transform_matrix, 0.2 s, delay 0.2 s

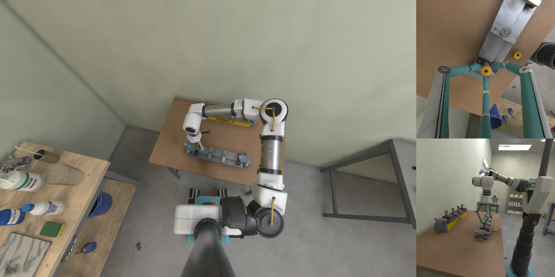R 420 82 106, 0 0 -100, -96 27 0, 29, tips 0 -20 199, 21 12 199, -16 11 199. Base. Camera 60 -3 1026, 41 1 -91, 2 -100 0
matrix: -0.268 -0.963 0.000 0.420 -0.963 0.268 0.003 0.082 -0.003 0.001 -1.000 0.106; gripper: 0.029; thumb: 0.000 -0.020 0.199; index: 0.021 0.012 0.199; middle: -0.016 0.011 0.199
base: 0.000 0.000 0.000

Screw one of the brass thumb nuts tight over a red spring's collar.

matrix: 0.738 -0.675 -0.002 0.419 -0.675 -0.738 0.000 0.080 -0.002 0.002 -1.000 0.106; gripper: 0.032; thumb: 0.000 -0.023 0.200; index: 0.019 0.011 0.199; middle: -0.019 0.012 0.199
